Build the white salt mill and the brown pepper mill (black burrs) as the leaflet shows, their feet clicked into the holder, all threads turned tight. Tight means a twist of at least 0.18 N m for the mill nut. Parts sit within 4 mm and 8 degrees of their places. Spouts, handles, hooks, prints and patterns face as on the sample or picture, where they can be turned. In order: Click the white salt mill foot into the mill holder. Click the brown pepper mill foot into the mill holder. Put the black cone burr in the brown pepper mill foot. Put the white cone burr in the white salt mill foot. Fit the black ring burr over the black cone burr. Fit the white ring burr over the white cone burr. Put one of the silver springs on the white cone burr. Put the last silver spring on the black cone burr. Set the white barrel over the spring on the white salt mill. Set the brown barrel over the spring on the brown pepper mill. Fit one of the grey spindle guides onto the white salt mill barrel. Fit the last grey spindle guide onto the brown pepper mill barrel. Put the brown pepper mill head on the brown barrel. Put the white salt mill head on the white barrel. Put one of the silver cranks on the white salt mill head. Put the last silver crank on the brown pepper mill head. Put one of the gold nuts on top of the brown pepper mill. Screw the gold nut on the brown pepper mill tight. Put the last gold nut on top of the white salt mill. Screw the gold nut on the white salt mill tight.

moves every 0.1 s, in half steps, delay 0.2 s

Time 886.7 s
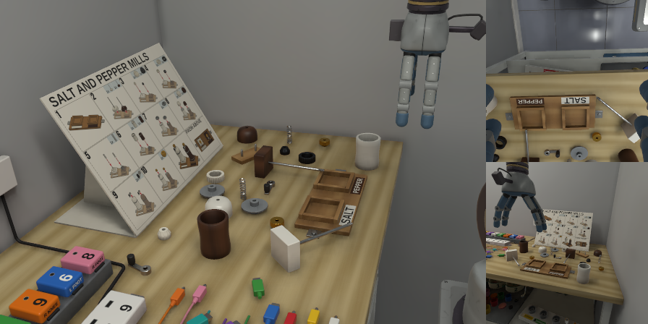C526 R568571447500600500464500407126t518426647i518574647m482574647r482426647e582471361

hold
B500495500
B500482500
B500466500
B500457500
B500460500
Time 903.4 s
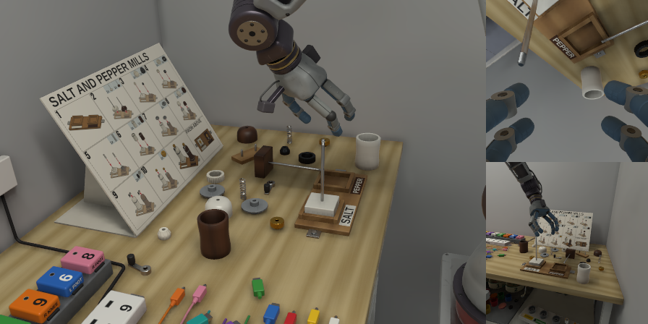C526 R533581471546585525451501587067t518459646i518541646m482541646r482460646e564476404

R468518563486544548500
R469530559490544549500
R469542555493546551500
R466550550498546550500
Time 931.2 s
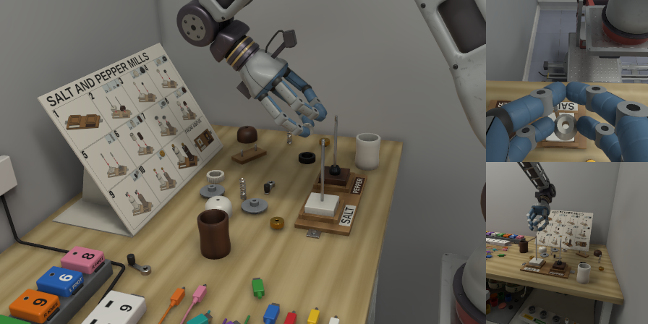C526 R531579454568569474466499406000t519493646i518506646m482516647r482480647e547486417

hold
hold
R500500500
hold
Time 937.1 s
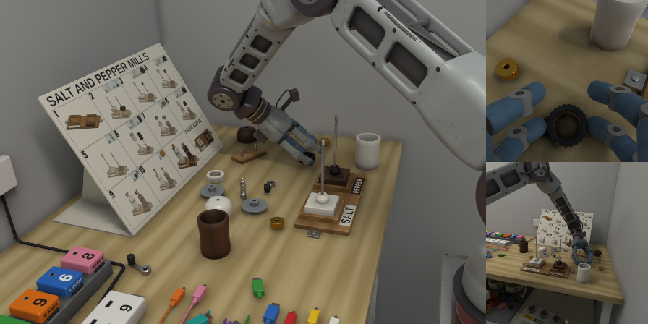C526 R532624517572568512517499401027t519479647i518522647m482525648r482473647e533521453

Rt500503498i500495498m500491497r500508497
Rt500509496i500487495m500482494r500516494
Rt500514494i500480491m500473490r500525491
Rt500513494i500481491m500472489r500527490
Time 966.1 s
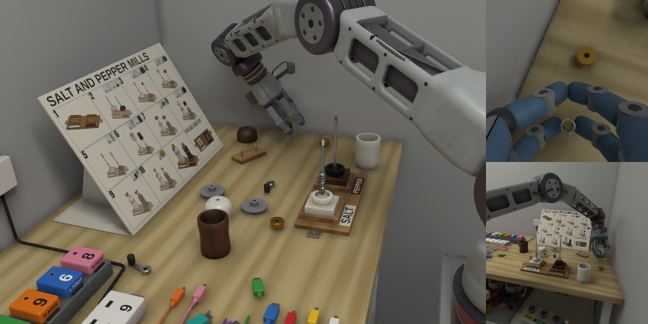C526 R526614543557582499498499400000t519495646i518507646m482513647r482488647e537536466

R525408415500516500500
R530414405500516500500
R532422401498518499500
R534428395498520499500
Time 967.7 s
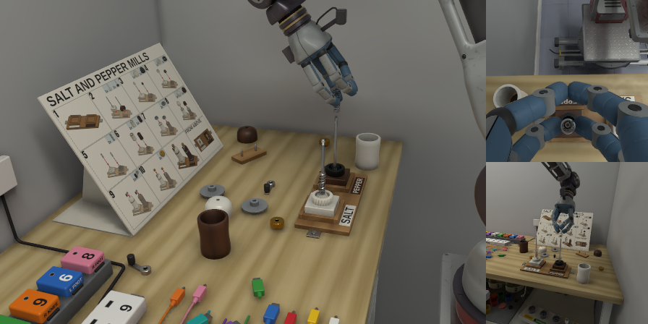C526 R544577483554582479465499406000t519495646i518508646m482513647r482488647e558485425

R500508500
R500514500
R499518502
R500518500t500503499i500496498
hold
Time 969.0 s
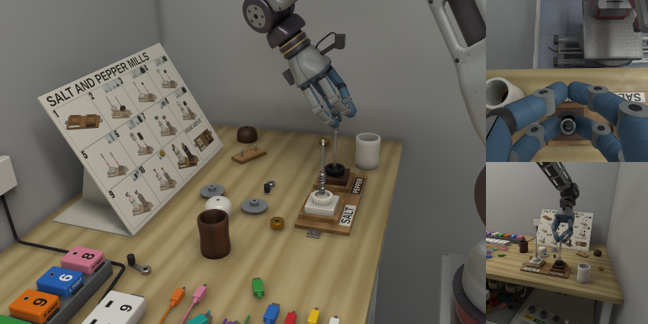C526 R544593483554581479465499406000t519495646i518508646m482513647r482488647e554490432

R500556500
R501534498
R500514500t500498499i500500499m500497498r500503498
Rt500490500i500507500m500503499r500497499
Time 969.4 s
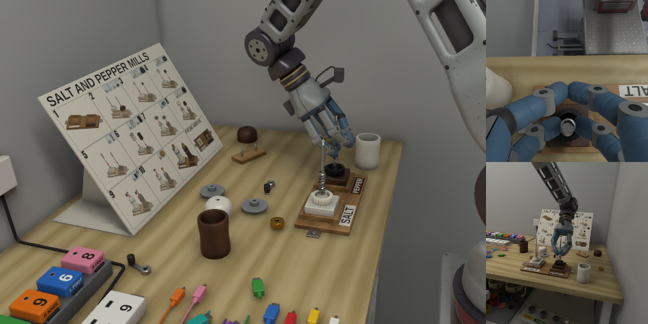C526 R544607483554581479465499406000t519495646i518508646m482513647r482488647e551494437

Rt500486501i500512501m500507500r500493500
R500500500t500488501i500511501m500507500r500492500
hold
Ri500503500r500497500
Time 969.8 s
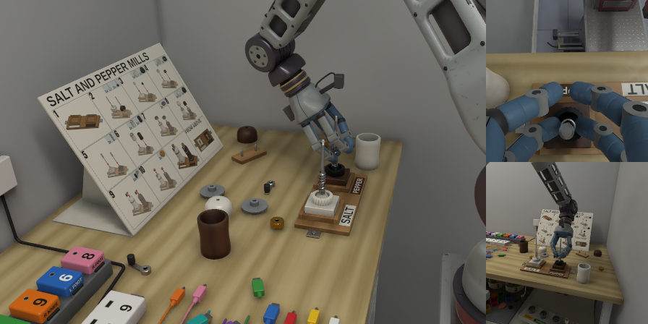C526 R544608483554581479465499406019t519482647i518517647m482518647r482483647e550494437

hold
hold
hold
R520492492
R539484486
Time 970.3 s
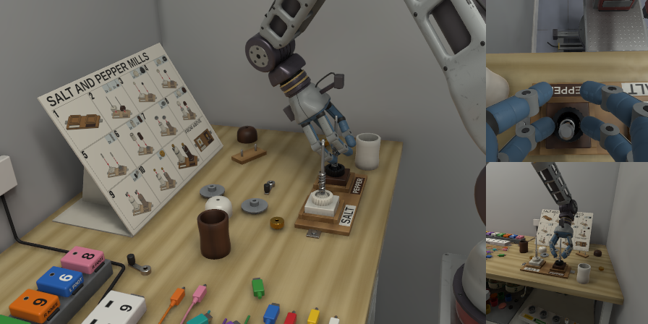C526 R544608483554581479465499406024t519480647i518520647m482520647r482480646e550494437

R551478481
R548478485499500502500t500498500i500502500m500501500r500499500
R544470488502502505500t500495500i500505500m500505500r500495500
R539462497505506510500t500492500i500509500m500508500r500492500
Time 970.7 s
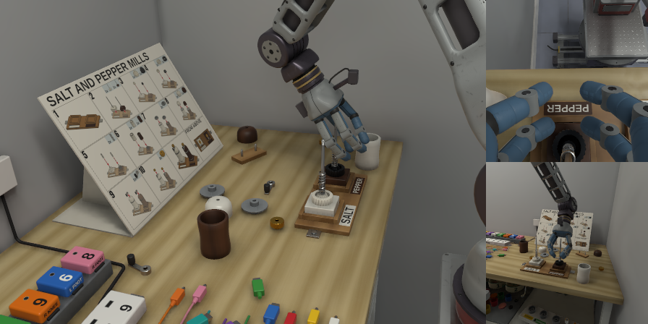C526 R553604480554582479465499406025t519480647i518520647m482521647r482480647e556489433

R535458521509512518500t500490500i500511500m500511500r500489500
R534462550512518527500t500490500i500510500m500510500r500490500
R530478580519524538500
R526496598524530546500r500496500
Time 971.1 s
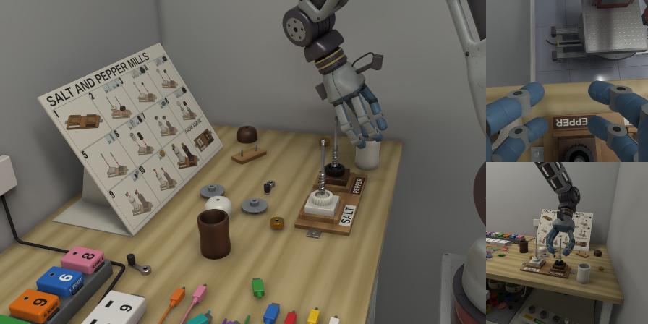C526 R560597483542589480458500409045t519469647i518530647m482530647r482470647e566484428

R520524602528532548500
R515544592530530542500
R508552562524522529500
R506546532517514518500
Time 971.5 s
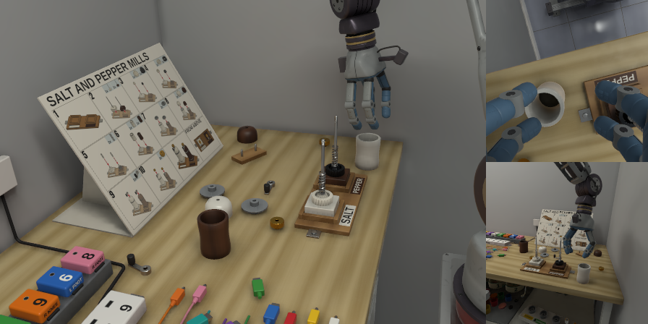C526 R563600503509599492440499420052t519466647i518533647m482534647r482466647e576484432

R501530511
R499512502503502503500
R498502499
hold
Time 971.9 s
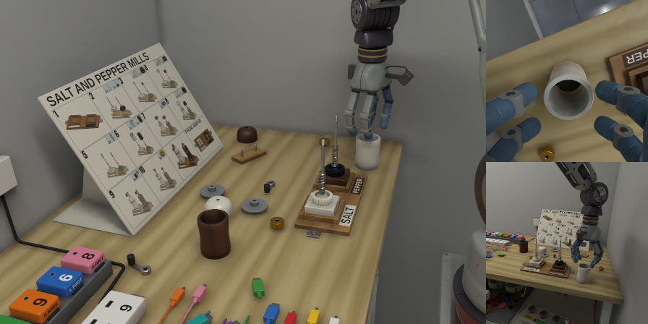C526 R564607508500600499435500424052t519466647i518533647m482534647r482466647e578486435

R500504500
R501518498
R501534496
R501538496
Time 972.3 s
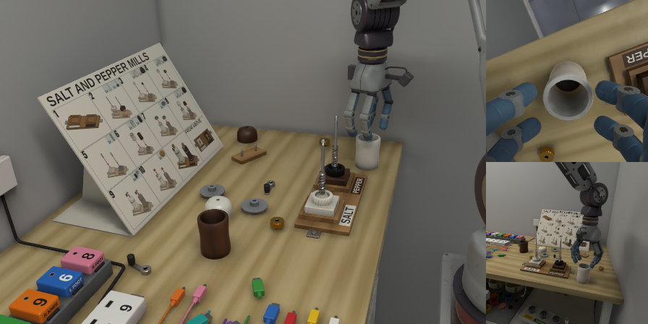C526 R564608507500600500435500424052t519466647i518534647m482534647r482466647e578486435

R501534498t500502500i500498500m500498500r500502500
R500520500t500505500i500495500m500495500r500505500
R500510500t500505500
Rt500506500i500495500m500495500r500505500
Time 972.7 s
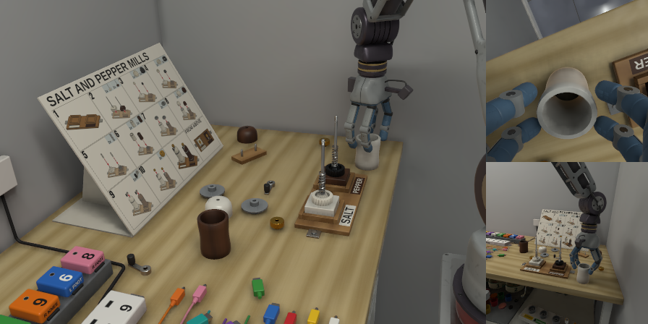C526 R564615507500600499435500424049t519468647i518532647m482532647r482468647e577488439

Rt500506500i500494500m500495500r500505500
Rt500506500i500494500m500495500r500505500
Rt500501500i500498500m500499500r500501500
Rt500507498i500490497m500490498r500510498
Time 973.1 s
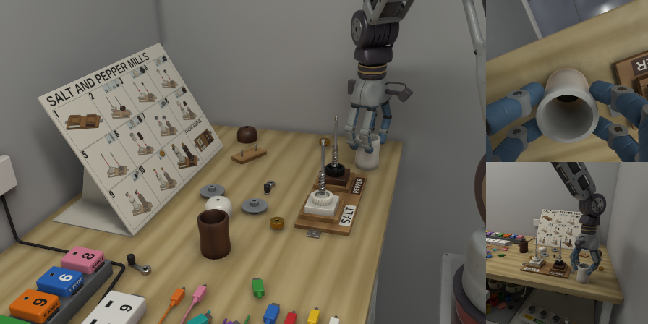C526 R564615507500600500435500424038t519473647i518528647m482528647r482472647e577488439

Rt500513495i500481493m500481494r500518494
R500496500t500517494i500475491m500475491r500524491
R500478500i500477492
R498454499499498502500m500477492r500522492
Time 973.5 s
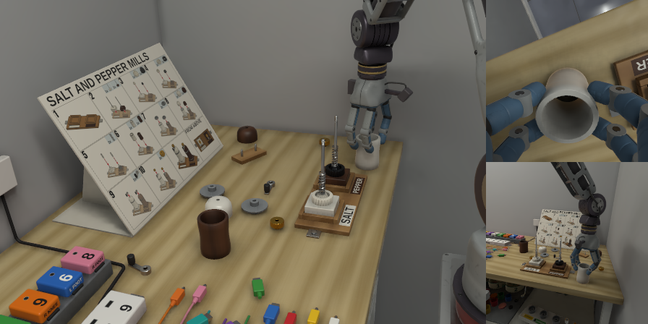C526 R564615507500600499435500424035t519475646i518526646m482526646r482474646e577488439

R496416494499494502500
R491386489500490500500
R483368475500486500500
R475372462500484500500
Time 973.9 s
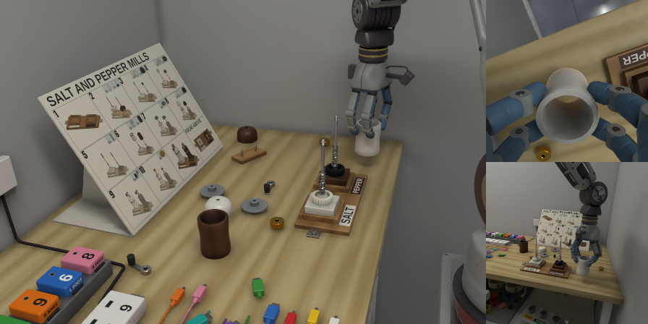C526 R563599506500600500438499422035t519475646i518526646m482526646r482474646e578483430

R464380443500484500500
R454392429500484500500
R443412413498484499500
R437434400498482499500
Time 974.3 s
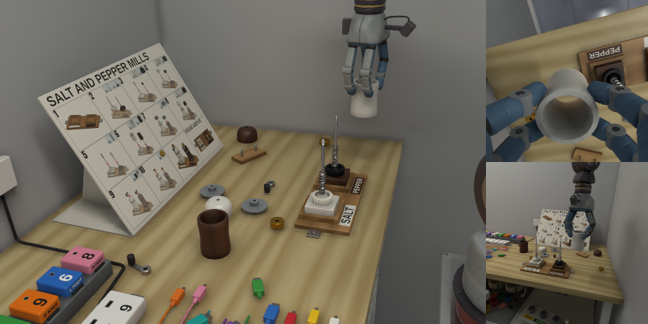C526 R556575495500600500447500415035t519475646i518526646m482526646r482475646e580475411

R430458389498482499500
R428478384499484502500
R427506386499486502500
R431526392497486501500
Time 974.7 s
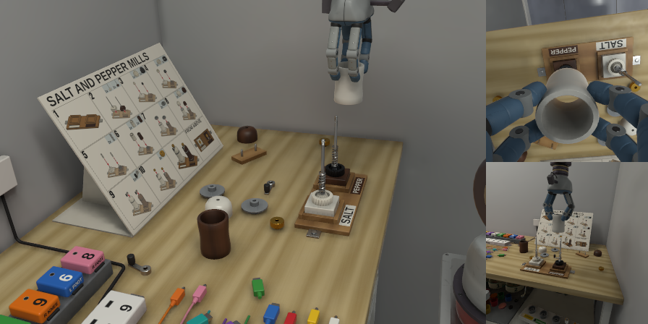C526 R542565474500600500458500409035t519475646i518526646m482526646r482475646e582472393

R446548418498490499500
R466560446498494499500
R485576476497496501500
R494582492
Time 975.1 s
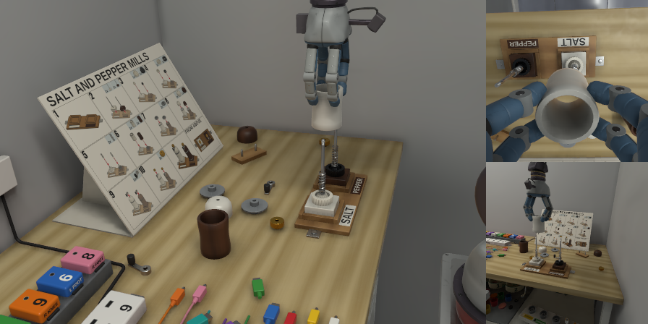C526 R531573457501600500464500407035t519475646i518526646m482526646r482475646e583471388

R500588500
R500584500
R500576500
R500564500
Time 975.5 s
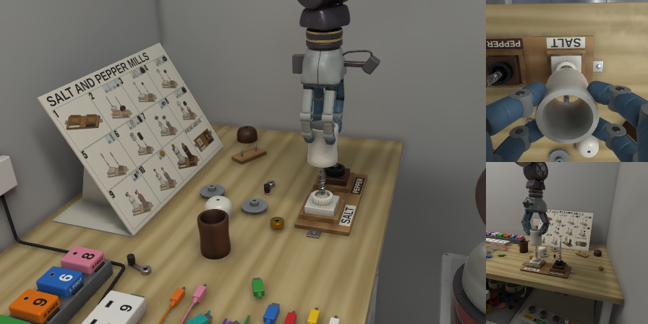C526 R531590455500600499466499406035t519475646i518526646m482526646r482475646e578472395

R500546500
R500530500
R500514500
hold
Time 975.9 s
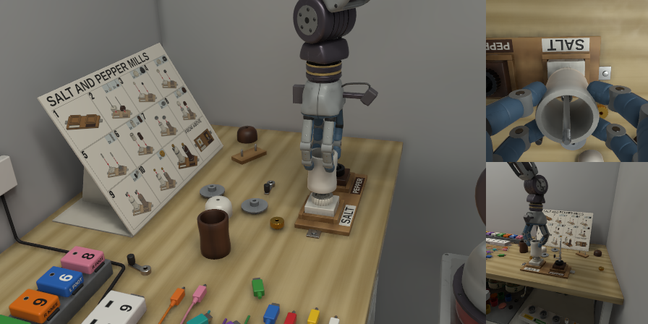C526 R531600455500600499465499406035t519475646i518526646m482526646r482475646e573474401

R500500500
hold
R500502500
R502514501
R502526501
R502530501
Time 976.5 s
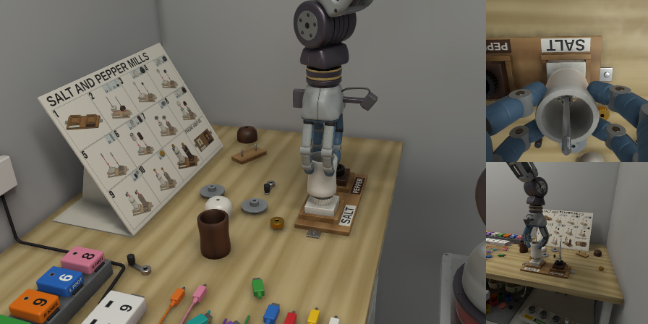C526 R531602456500600499465499406035t519475646i518526646m482526646r482475646e573474402

R502524501
hold
R500504500
Rt499515495i501477492m501477492r501521493
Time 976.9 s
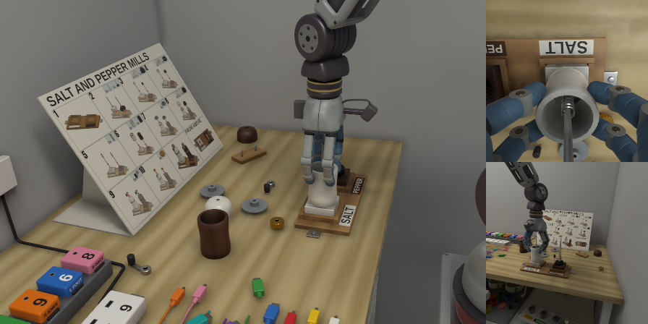C526 R531606456500600499465499406035t519475646i518526646m482526646r482475646e571475405

hold
Rt499512497i501483495m501483495r501516496
Rt500504499i500494499m500494499r500506499
Rt500499500i500501500m500501500r500499500
hold
Rt500499500
Ri500500499m500500499r500499500
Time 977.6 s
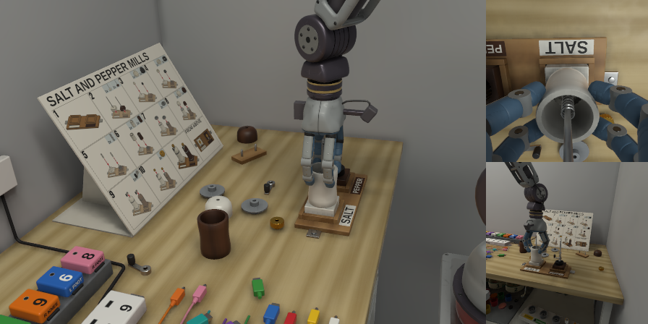C526 R531606456500600499465499406039t519473646i518528647m482528647r482473646e571475404

Rt500497500i500502500m500502500r500498500
Rt500493500i500507500m500507500r500493500
Rt499491500i500509500m500509500r500490500
Rt499494500i500506500m500506500r500494500
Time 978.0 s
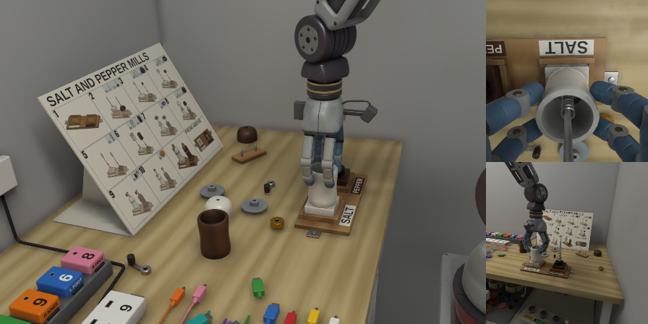C526 R531606456500600499465499406044t519470647i518530646m482530646r482470646e571475405

hold
hold
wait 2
R500478500
R500458500
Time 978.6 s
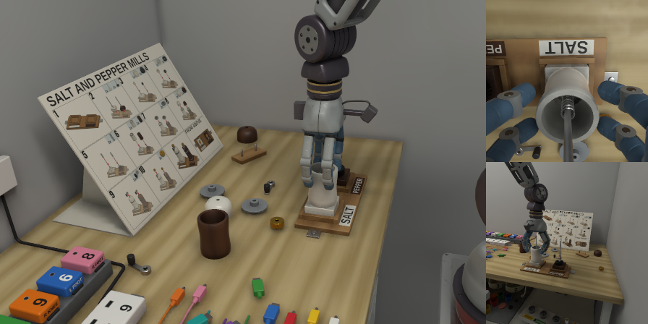C526 R531607456500600499465499406055t518464647i518536646m482536646r482464646e571475405

R500444500
R498444499500498500500t500502500i500499500m500499500r500501500
R491428495500494500500t500503500i500496500m500496500r500504500
R478416490500488500500t500508499i500489499m500489499r500511499
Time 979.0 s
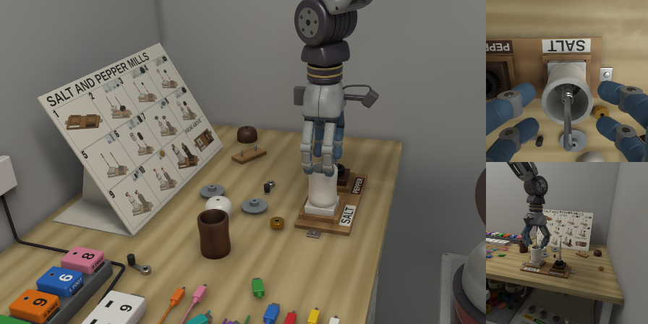C526 R531597456500600499466499406055t518465647i518535646m482536646r482464646e575473398

R458422481500484500500t500501500i500499500m500499500r500501500
R438446470500482500500t500498500
R417476459500478500500
R399500451500474500500
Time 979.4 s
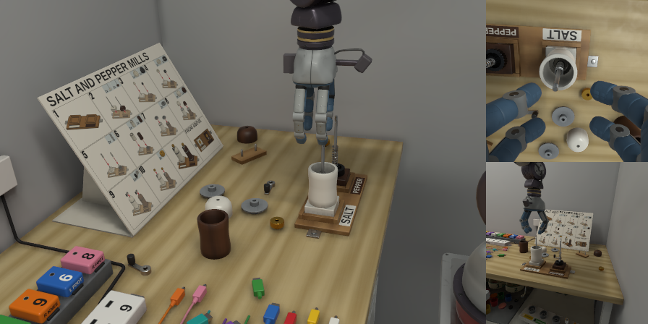C526 R521581451500600500477500403049t518467646i518532646m482532646r482468646e579472392

R388526449500472500500
R390542450499470502500
R397558450497470501500
R400566451497472501500
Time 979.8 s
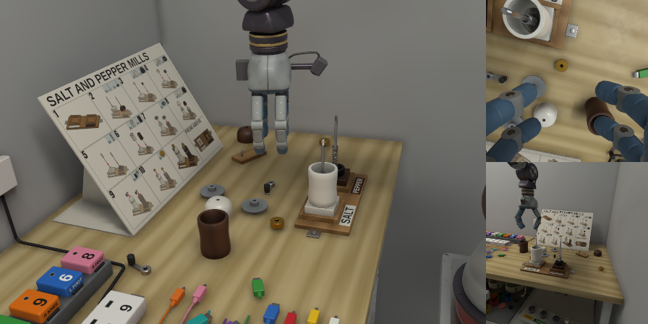C526 R499587441500600500497500400052t518466646i518533646m482534646r482466646e568474395

R409578456500474500500
R424580463499478502500
R449570476499486502500
R472550488499492502500
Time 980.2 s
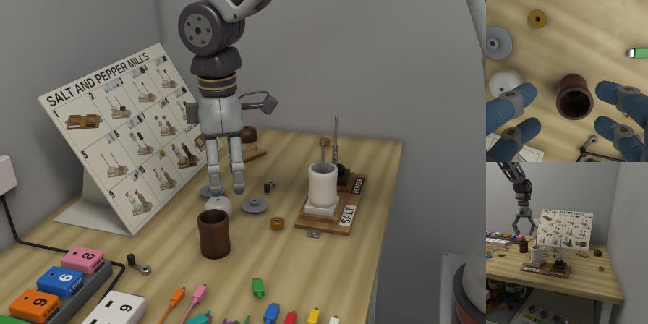C526 R484600433501600500513499401052t518466646i518533646m482534646r482466646e550479400

R489526496
R496510499
hold
hold
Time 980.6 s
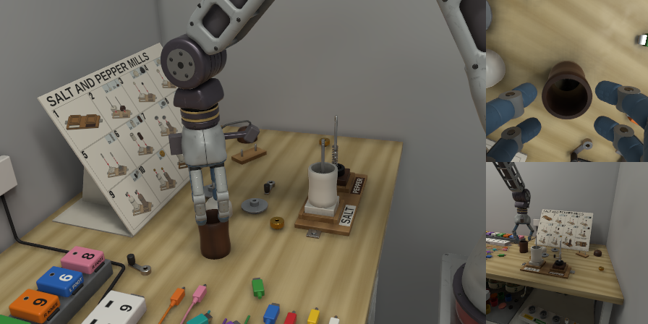C526 R480607431501600499516499401052t518466646i518533646m482534646r482466646e545482402

R504518499
R506536500
R504540501
R502530501t500501500i500499500m500499500r500501500
R500520500t500505500i500495500m500495500r500505500
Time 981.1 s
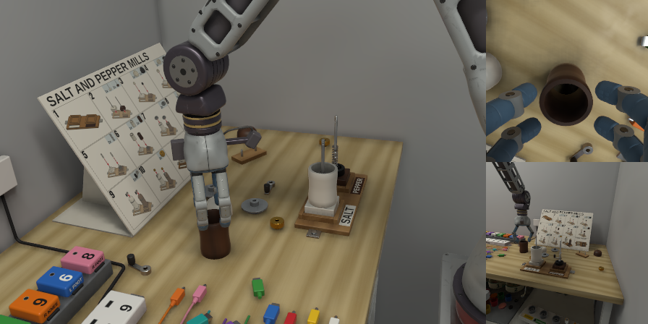C526 R481611431501600499516499401052t518466646i518533646m482534646r482466646e542484403

hold
R500502500t500505500
Rt500505500i500495500m500496500r500504500
Rt500505500m500496500r500504500
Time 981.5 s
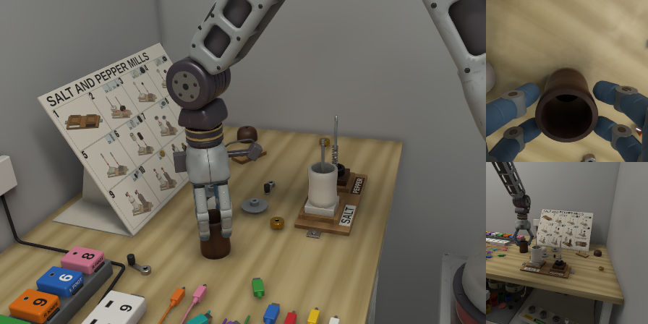C526 R481615431500600499516499401044t518470646i518530646m482530646r482470646e541485404

Rt500499500i500499500m500496500r500504500
Rt500503499i500496499m500496499r500504499
Rt500509497i500486496m500487496r500513496
R500498500t500514496i500481495m500482495r500517495
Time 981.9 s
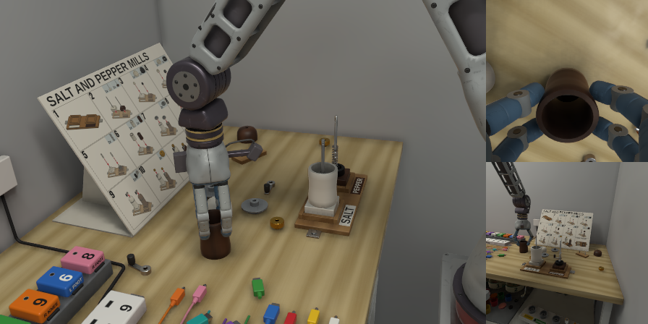C526 R481615431500600499516499401041t518472647i518528647m482528647r482472647e541485404

R500482500t500514496i500480494m500481494r500519494
R503462503t500511497i500485496m500485496r500515496
R519434517500506500500
R539414534500512500500
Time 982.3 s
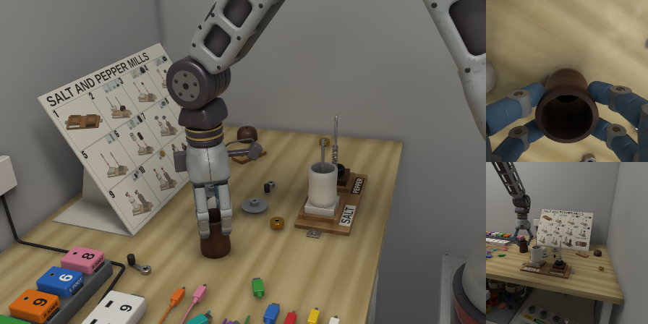C526 R481613431500600499516499401036t519474646i518526646m482526646r482474646e543483403

R560402552500516500500
R572406563500518500500t500512497i500484496m500485496r500516496
R580412570500520500500t500513496i500482494m500482495r500518495
R583418573501522498500t499515495i500479493m500480493r500520493
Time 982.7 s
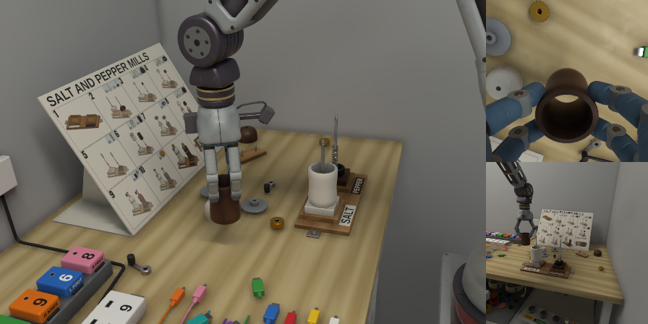C526 R490595439500600499508499400036t519474646i518526646m482526646r482474646e558477400

R586424576501524498500t499515495i500478492m500479493r500521493
R589430579501524498500
R593436580501524498500
R595440581501524498500
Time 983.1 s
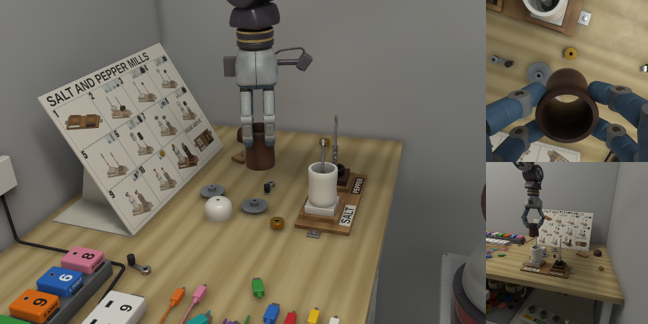C526 R509577456500600499490499400036t519474646i518526646m482526646r482474646e571473398

R596450584501522498500
R595460585501522498500
R591484580501518498500
R582508570501514498500
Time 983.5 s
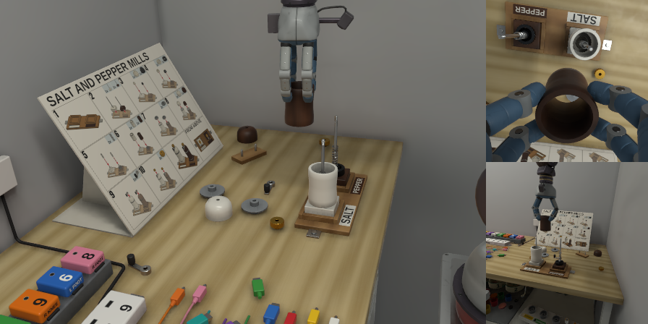C526 R526567471500600499476499403036t519474646i518526646m482526646r482475646e577473398

R555540550503510499500
R530564529502508501500
R511578510
R504584501
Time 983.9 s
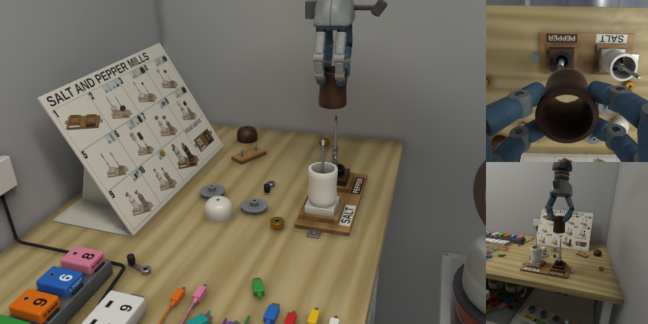C526 R540571483500600499467499406036t519474646i518526646m482526646r482475646e578474404

R498586499501500498500
R498584499
R500574500
R501562498
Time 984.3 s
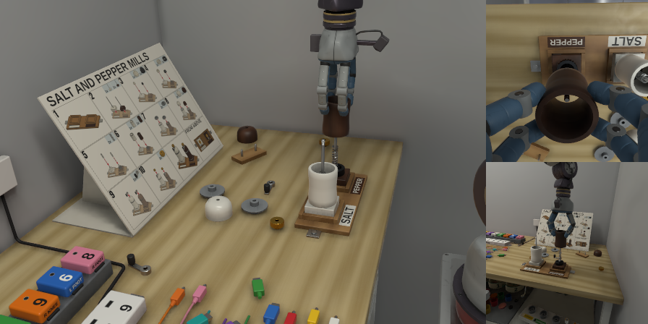C526 R541590484500600499466499406036t519474646i518526646m482526646r482475646e574476412

R500546500
R500530500t499510497i501485496m501486496r501514496
R500514500i501485496m501486496r501514496
Ri501485496m501486496r501514496
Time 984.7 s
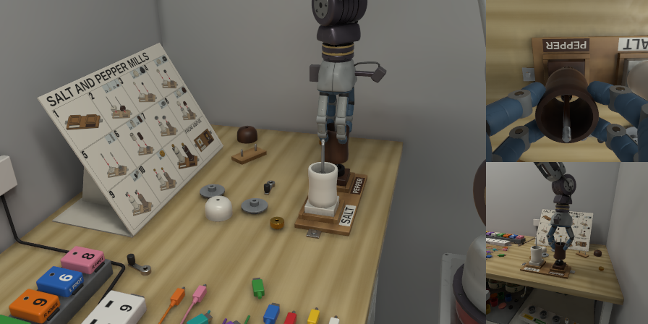C526 R541600484500600499466499406036t519474646i518526646m482526646r482474646e572478417

Rm501486496r501514496
hold
R500502500
R502514501
R502526501
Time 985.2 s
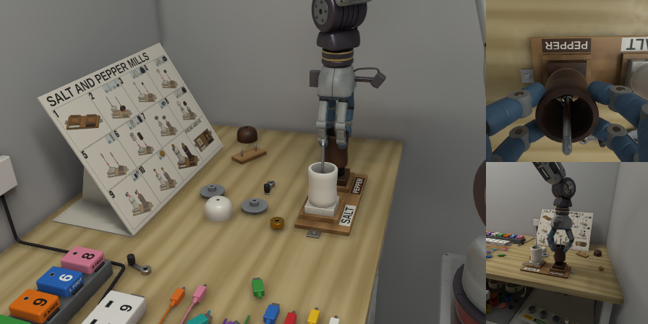C526 R541601484500600500466500406036t518474646i518526646m482526646r482474646e572478417

R500528500
R500522500
R500512500
R500504500
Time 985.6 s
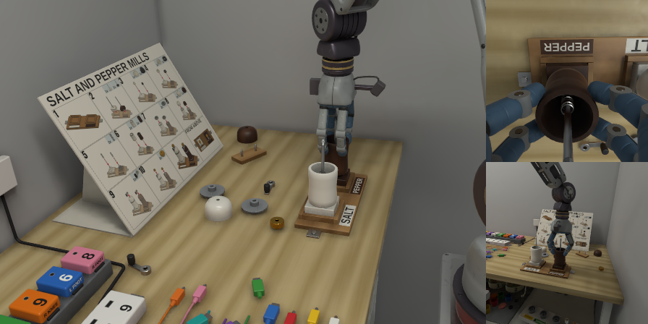C526 R542606484500600499466499406036t518474646i518526646m482526646r482474646e571480420

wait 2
Rt500508498i501488497m501489497r501510497
Rt500503499i500496499m500496499r500504499
Rt500499500i500501500m500501500r500499500
hold
Rt500499500i500501500m500501500
Rt500499500m500501500r500499500
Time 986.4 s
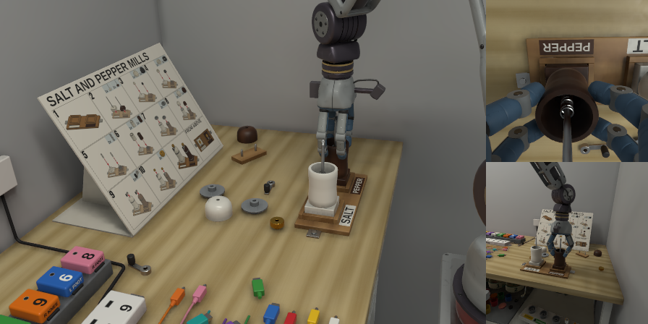C526 R541606484500600499466500406039t519473646i518528646m482527646r482473646e570480420

Rt500497500i500503500m500503500r500497500
Rt500493500i500507500m500507500r500493500
Rt500493500i500508500r500492500
Ri500505500r500495500
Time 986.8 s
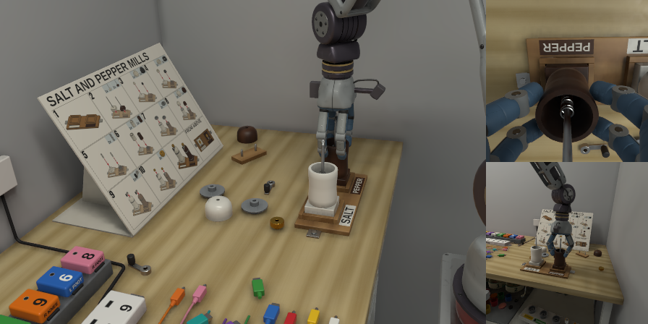C526 R541606484500600499466500406043t519470646i518529646m482529646r482471646e570480420

hold
Rm500501501r500499501
hold
hold
R500480500
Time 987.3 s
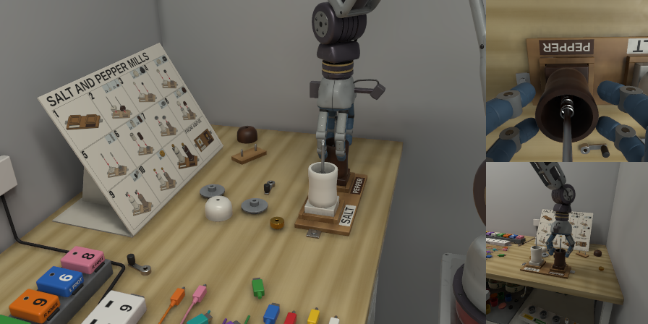C526 R541606484500600499466500406055t519464646i518535646m482535647r482464647e570480420

R500458500
R500444500
R498442499500498500500t500501501i500499501m500498500r500502500
R491430495500490500500t500502500i500497500m500496499r500504499
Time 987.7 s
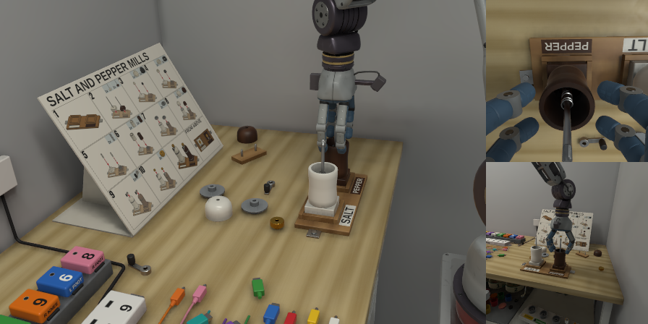C526 R541598484500600500466500406055t519464646i518535646m482535647r482464647e572478416

R482420492500480500500t500508499i500489498m500489498r500512498
R465434486498474499500t500502500i500498500m500499500r500502500
R446462477498474499500
R424502468500468500500
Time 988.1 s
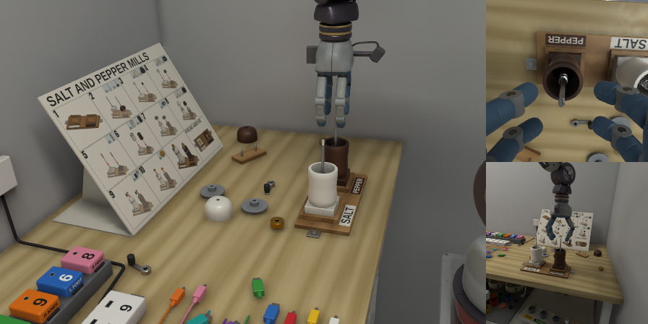C526 R538585482500600500477500403044t519470646i518529646m482529646r482472646e574475409

R410532461500460500500
R404560459500452500500
R406574459499448502500i500501500r500499500
R412586461499448502500
